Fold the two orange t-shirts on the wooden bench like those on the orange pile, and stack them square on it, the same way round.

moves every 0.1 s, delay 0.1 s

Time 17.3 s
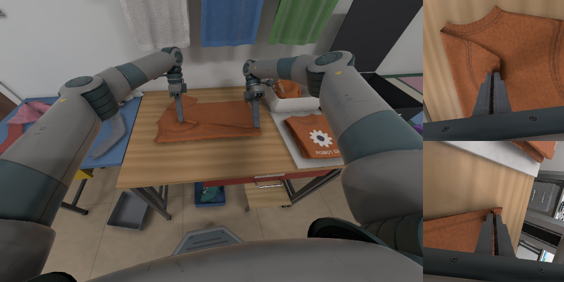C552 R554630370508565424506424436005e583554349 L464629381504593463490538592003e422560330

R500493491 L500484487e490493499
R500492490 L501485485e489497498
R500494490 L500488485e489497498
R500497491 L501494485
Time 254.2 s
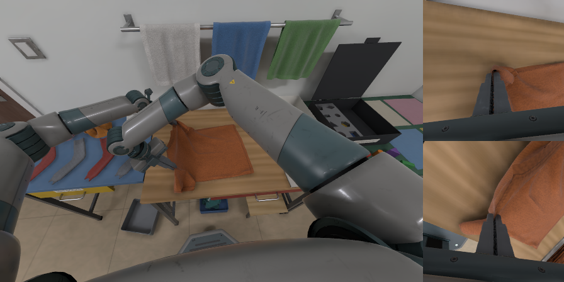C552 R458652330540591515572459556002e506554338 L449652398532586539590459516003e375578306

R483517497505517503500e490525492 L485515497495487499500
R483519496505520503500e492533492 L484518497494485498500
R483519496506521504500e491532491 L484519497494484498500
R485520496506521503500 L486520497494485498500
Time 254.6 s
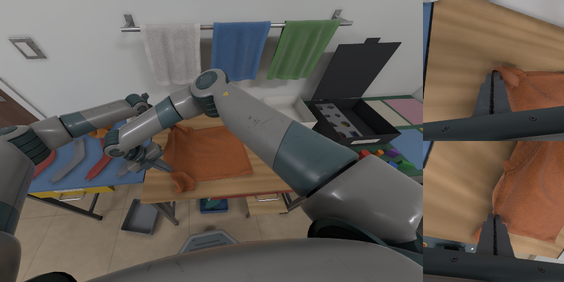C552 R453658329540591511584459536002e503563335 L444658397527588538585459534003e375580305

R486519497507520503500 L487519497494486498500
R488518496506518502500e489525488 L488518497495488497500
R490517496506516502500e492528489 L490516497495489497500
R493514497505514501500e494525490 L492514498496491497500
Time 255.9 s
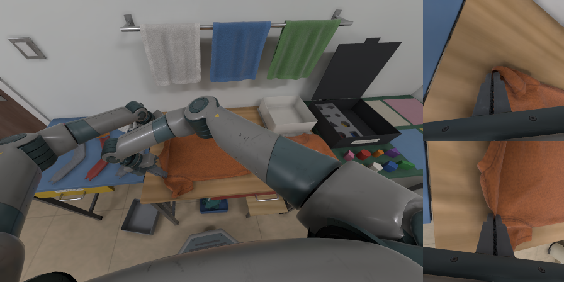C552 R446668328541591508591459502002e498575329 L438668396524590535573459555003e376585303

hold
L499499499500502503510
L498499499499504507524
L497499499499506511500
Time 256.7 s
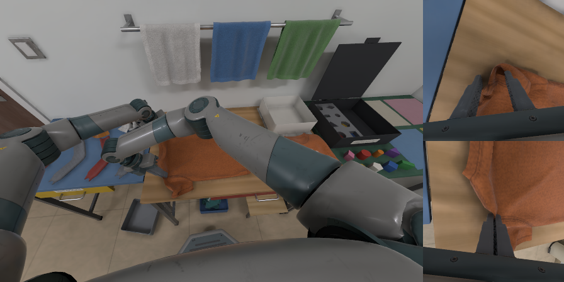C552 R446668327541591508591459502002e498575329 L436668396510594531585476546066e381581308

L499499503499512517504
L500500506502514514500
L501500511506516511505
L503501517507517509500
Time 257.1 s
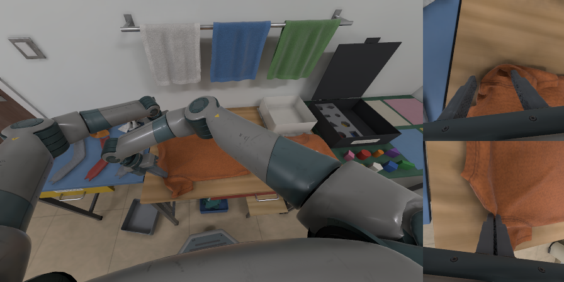C552 R446668327541591508591459502002e498575329 L435669399499595532595491531075e386579313

L505501522508518508505
L505500525508518508500
L506500526509517507500
L506499526508514505500
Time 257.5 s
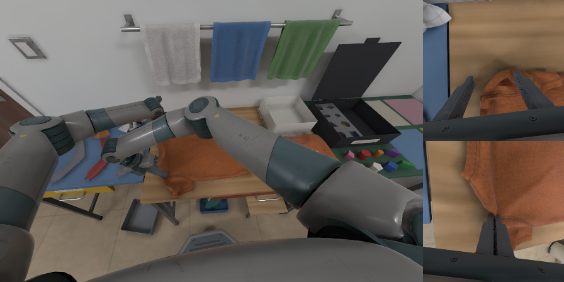C552 R446668327541591508591459502002e498575329 L436669406498592540599497512080e390579315

L506499525507510502500
L506499524507507500500
L507499523507506500500
L506499523507506500500
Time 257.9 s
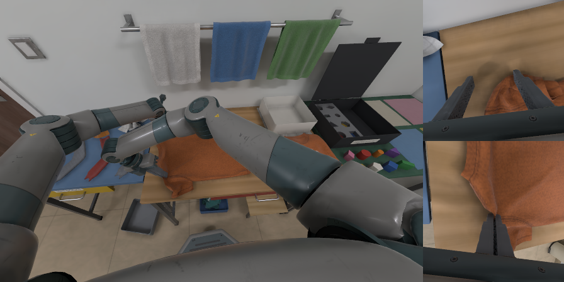C552 R446668327541591508591459502002e498575329 L438669415501588548600499499080e393581316

L506498522506506500500
L507498521506505500500
L507498520505505500500
L507498519505504500500
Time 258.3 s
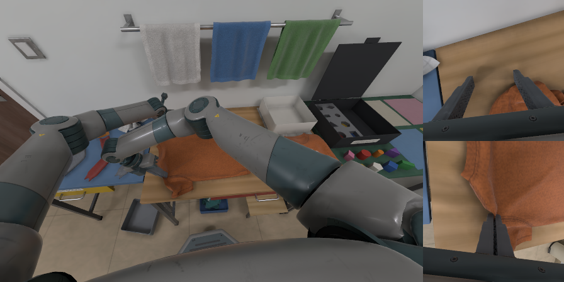C552 R446668327541591508591459502002e498575329 L440669423504584553600500493080e397583318

L506498518505504500500e515502506
L505498515504503500500e514500506
L504498512503503500500e513498506
L504498508502502500500e511499504
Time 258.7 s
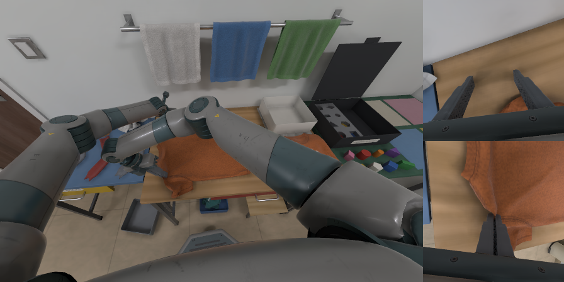C552 R446668327541591508591459502002e498575329 L442669429507582557599500488080e401582320

hold
hold
hold
hold
hold
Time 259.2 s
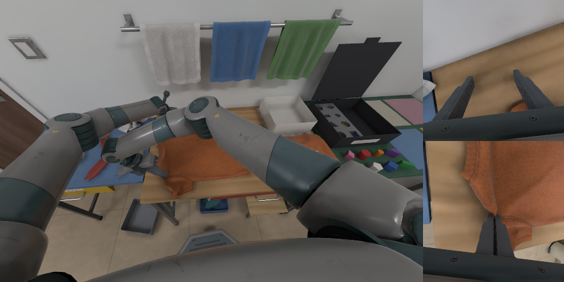C552 R446668327541591508591459502002e498575329 L442669431508581558599500487080e402582320

L501499498
L501499497
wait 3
R501499499500499502510 L501497497
R500499499500498503507 L501495496500500500497
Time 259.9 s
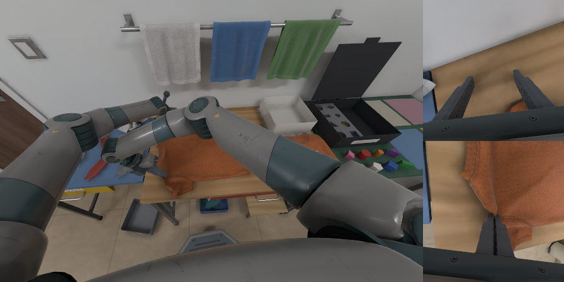C552 R446668327540591508591459502008e498575329 L442669430508581558599500487080e402582320

R500499499500497504500 L502493494
R499500498500497505505 L502493493500499500500
R499500498500497505500 L503493492
R499500498500496505507 L502493492
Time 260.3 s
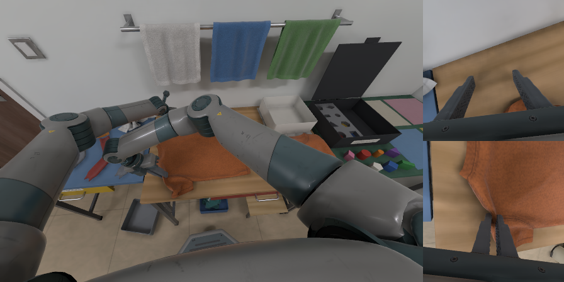C552 R446668327536593509593464505014e501575331 L442668429508581558599500487077e400581319

R498500498500496506500 L503492492500499500500
R497500498499496506500 L502492491500499500497
R495500497499496507500 L502491491
R494500497499496507500 L502491490500499500500
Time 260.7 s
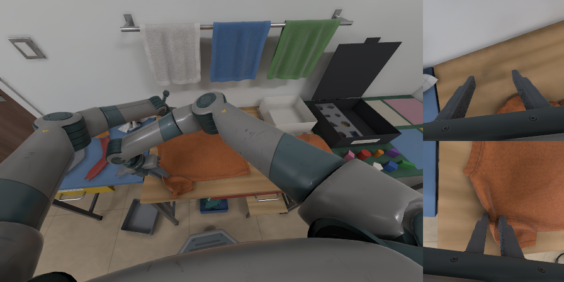C552 R445669327529595510595470509021e504574334 L443666426507581558599500488074e397579319

R491500496499497508500 L503491490
R489500495498497508500 L503491490500499500500
R488501494498497509500 L503491490500499500500
R488501494498497509503 L502491490500499500496
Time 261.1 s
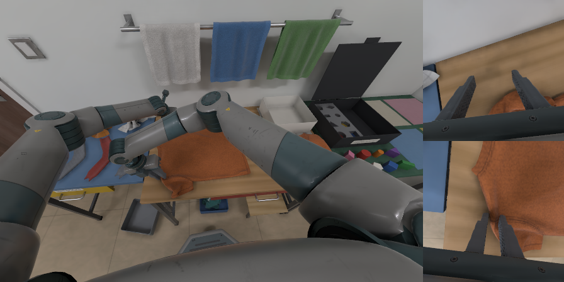C552 R441669325520598509597479514021e506575335 L443663423506581558599500490074e394578318

R491500495498497509500 L503491490500499500500
R494498495497496508500 L503491489500498500500
R497491496497494507500e512495508 L503491490499497500500
R500483497498493505500 L502491490498496500496
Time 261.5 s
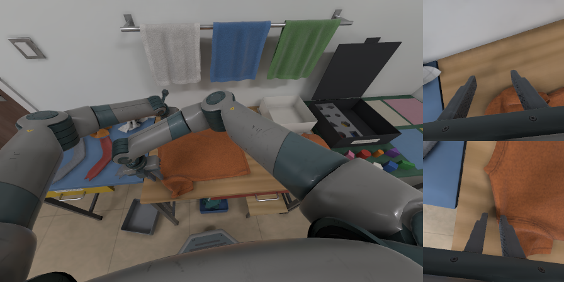C552 R438669324510599507598489518024e511575337 L444660420505581559600500491070e391576317

R500474498498492505500 L503491490498495500500
R502471498498491504500 L502491489497494500500
R502473497498489503500 L503491489497494500500
R503477498498488502503 L502491490497493500495
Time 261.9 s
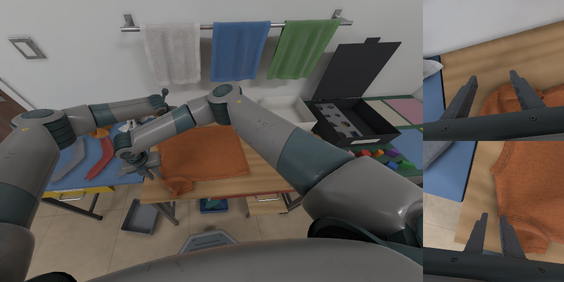C552 R437661323503600505596495528024e515570341 L444658417502582557600499497066e391575317

R506482499499485501500 L503492489497493499500
R510485499499483501500 L502492489497493499500
R516486500499481500500 L502492489497494499500
R521487501499481500500e520487510 L502492490497494500496
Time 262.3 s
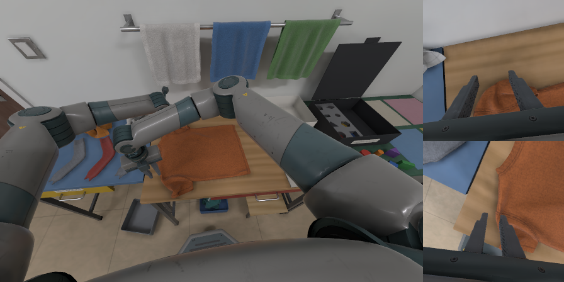C552 R439655323501600504589497545024e519566343 L445655413498584554600498506061e391573317

R527487501499480500500 L502492490497494500500
R532488503499480500500 L502491490497494500500
R537488503499481499500 L502492490497493500500
R541489504499481499500 L501492490497493500495
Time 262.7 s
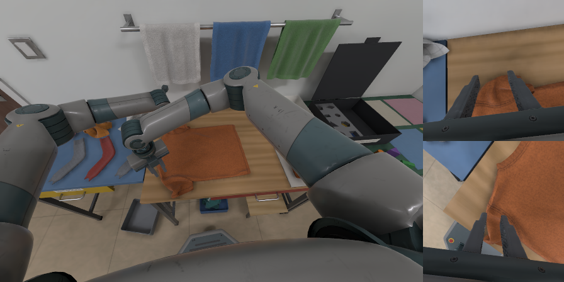C552 R450650324500600503574498567027e528561347 L445652410494586550599498514057e391571318

R546489505499481499500 L502493491497493499500
R550490506499481499500 L501493491497494499500
R553491507499482500500e552486510 L501493491497494500500
R555492507499483500503 L501493491497494500496e505494504
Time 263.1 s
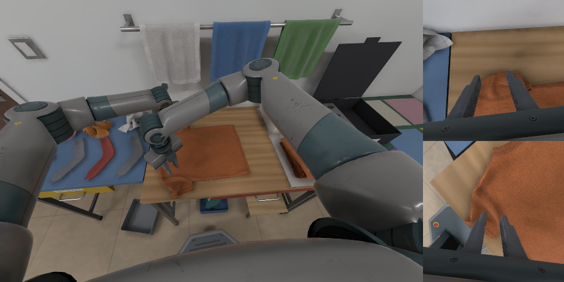C552 R464647326500600502559498581027e544557351 L445650407492588547598498521052e391570318

R558492508499483500500 L501493491497494500500
R560493507499483499500 L501493492497494500500
R561494508499483499500 L501495491497495500500
R561495508500484499500 L501495492497495499497
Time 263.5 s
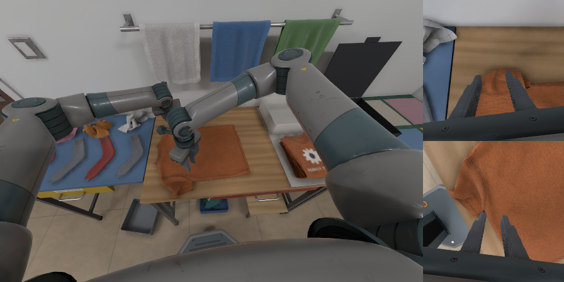C552 R483645329499600501541499591030e564552352 L445648405489590543596499528048e392568319

R562495509500485499500 L500495493497495499500
R562496508500485499500 L500495493498495499500
R561496508499486499500e564489486 L500495493498495500500
R560497508499486499500 L500495493498495500497
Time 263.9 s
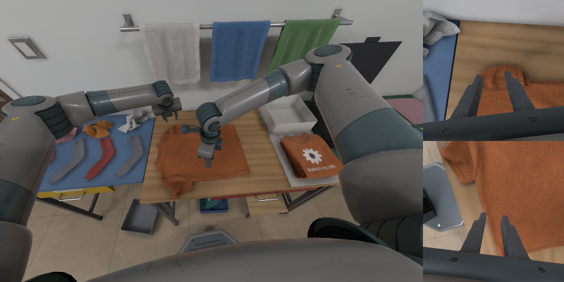C552 R504644332499600501524499597030e586550349 L445647402487591539594499534045e392567319

R558497508499487499500 L500496494498496500500
R556498508500488499500 L500497494498496500500
R553498507500489499500 L500497495498496500500
R550498507500490499500 L500497495498496500500
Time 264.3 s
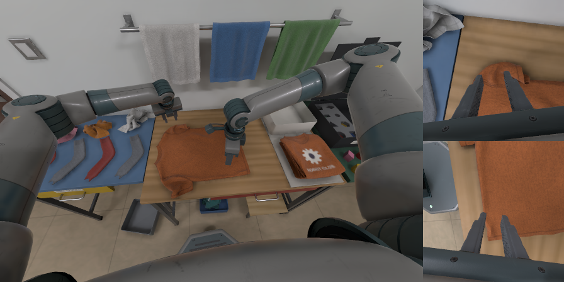C552 R524643335499600500508500600030e607548341 L445646401485592537592499538042e393567320

R546499506500491499500 L499497495
R541499505500492500500e537496476 L499497496499498500497
R527499503500495500500
L499498498
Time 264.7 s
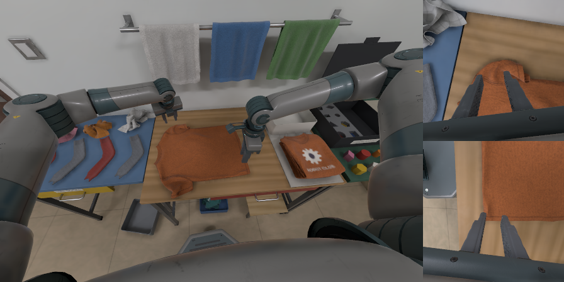C552 R541643338499600500497500600030e621546333 L444645399484593534591500542039e393566320

L499499499500499500500
R499499499500500499500
R499499499
hold
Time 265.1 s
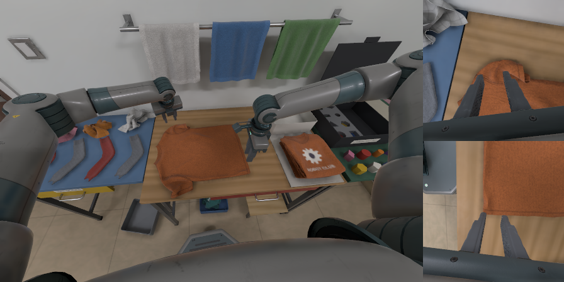C552 R542643338500600499496501600030e621546332 L445645400484593534591500542039e393566320

hold
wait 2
R498499499 L498499499
hold
R498499499
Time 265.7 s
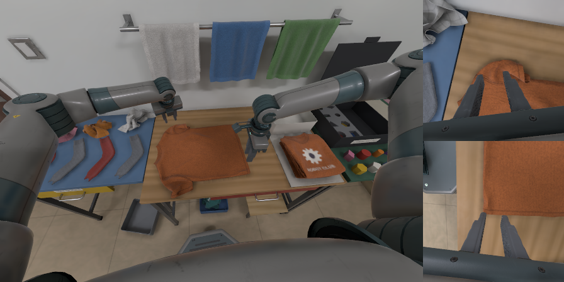C552 R542643338500600499496501600030e621545332 L444645399484593534591500542039e393566320

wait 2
L499499499
R499500500 L499499498500499499500
R498502509500499499500 L501499498501494496500
R497505519500499497500 L503500497503487493500
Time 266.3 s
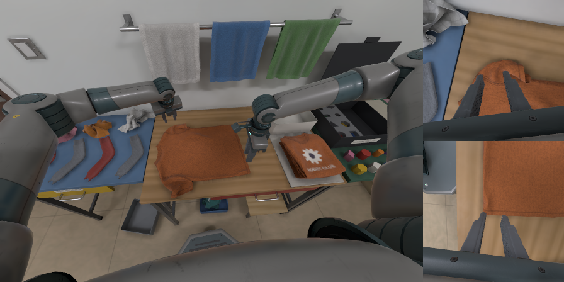C552 R541643338500600499496501600030e620546333 L444645399484593534590500543039e393566320

R496506526500499496500 L505501496504482491500
R496507528501500496500 L505502496504480490497
R496506528501500496500 L506502496504480490500
R496507527501500496500 L506502496504480490500
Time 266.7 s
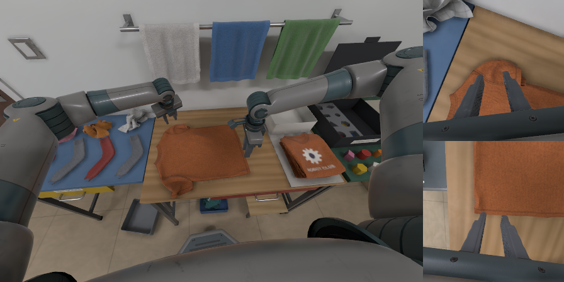C552 R540645347504600499495501600030e615546336 L446646399487593535579489560036e392569319

R496506527501499496500 L506502496504480491500
R496507527501499496500e481501511 L505503497504480491500
R496506527501499496500e480499511 L505502497504480490500
R497506526501499496500 L506503496505481490497
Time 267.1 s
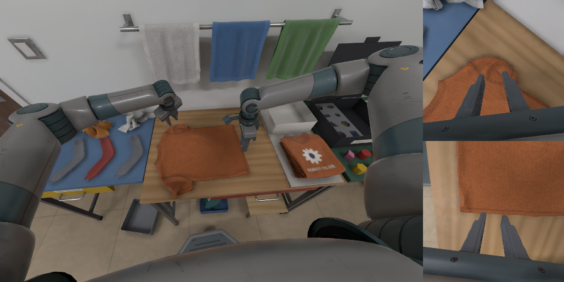C552 R539649358509600500495501600030e608547340 L448647398489592536558476578036e392573318

R496506525501499496500 L505503496505481490500
R497506524501499496500 L506504496504481490500
R497506524501500496500 L505503497504480490500
R497506524501500496500 L506503498504480490500
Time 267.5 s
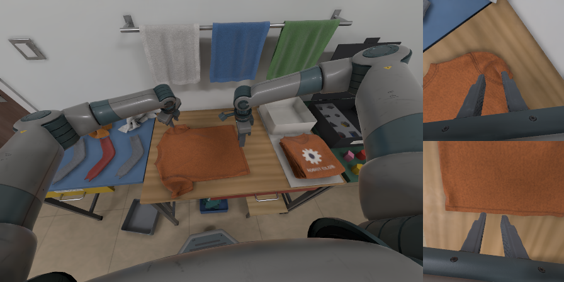C552 R538651366513599500494501600030e602548343 L450649397491592539538467587033e391578316

R497506524501499496500 L505503497504480491500
R497505523501499496500 L505504497504480491497
R497505523501499496500 L505504497504480490500
R496505522501500496500 L505504497504480490500
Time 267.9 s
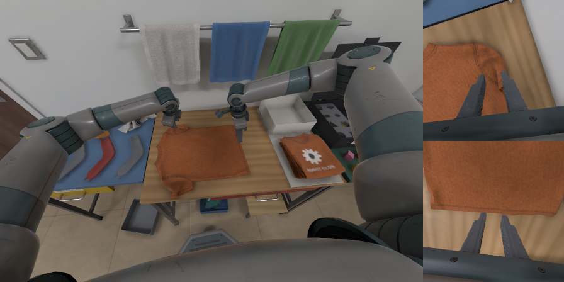C552 R537654374518598501493501600030e596550346 L452651396492591541512460591030e392583315

R497505521501499496500 L505504498504480490500
R497504520501499496500e478504507 L505504498504480489500
R498504520501499497500e478504506 L506505498503480488500e502513497
R497504519501499497500 L506505497502481487500
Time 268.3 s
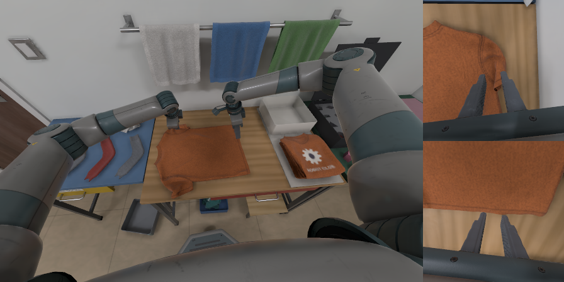C552 R536655382523597501492501600030e589551348 L454652396493590543485456589030e392588313

R497504519501499496500 L506505498502481487500
R497504518501499496500 L506505498502481486500
R497504517501500496500 L506506498502480486500
R498504516501500496500 L506506498502480486497
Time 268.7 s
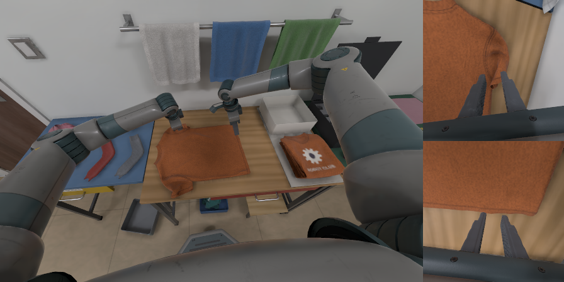C552 R535657390527596502491500600030e582553350 L456654395498590544454460579030e392593311

R498503516501499496500 L506507498501480486500
R498503515501499496500 L506507498501480486500
R498503514501499496500 L506508498501480486500
R498503513501499496500 L506507498502480487500
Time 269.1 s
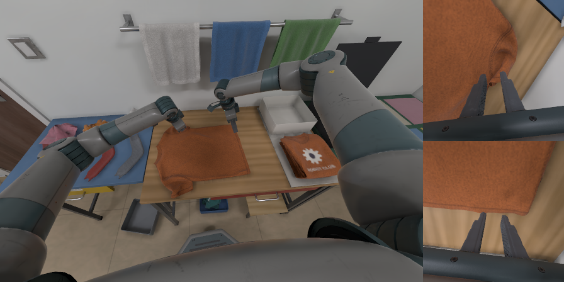C552 R535658395531595503491500600030e576555351 L458656395502589545433468567027e393599308

R498503513501499496500 L506508498502480486500
R498502512501499496500 L505507498502481487500
R499501508 L503505498501487491500
hold
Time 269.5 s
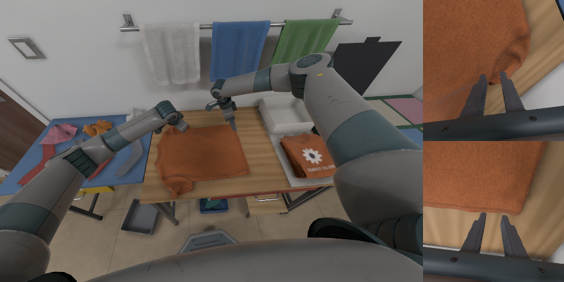C552 R534660399536593504490500599030e570557351 L460659395505588547415479549027e394606305

hold
L501499499501500500500
hold
hold
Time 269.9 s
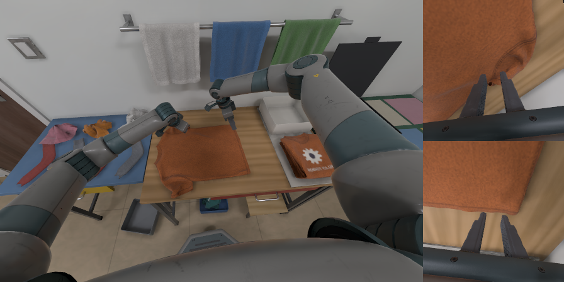C552 R534660400536593504489500599030e570557352 L460660395505588548413480546027e394606304

L500499499500500500500
hold
R501499499
hold
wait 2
